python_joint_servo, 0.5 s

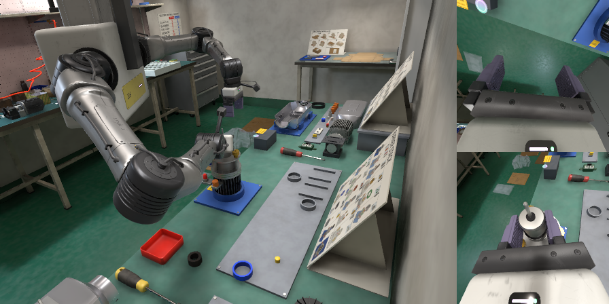R joints 57 51 -94 127 58 -12 -4, 361 -38 218, 15 92 -37, 99 -15 1, 41. L joints 90 58 -108 127 79 -76 48, 401 250 232, 0 0 -100, -38 -92 0, 94. Torso joints 450. Base. Camera 430 -943 637, -5 89 -45, 100 2 -8
right.servo_j([0.988, 0.888, -1.632, 2.223, 1.015, -0.210, -0.066])
right.gripper.move(0.041)
left.servo_j([1.578, 1.005, -1.889, 2.208, 1.386, -1.322, 0.831])
left.gripper.move(0.094)
torso.move(0.450)
base.move(0.000, 0.000, 0.000)

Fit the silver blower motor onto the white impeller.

right.servo_j([0.962, 0.883, -1.625, 2.210, 1.000, -0.208, -0.065])
right.gripper.move(0.031)
left.servo_j([1.579, 1.008, -1.889, 2.211, 1.387, -1.323, 0.831])
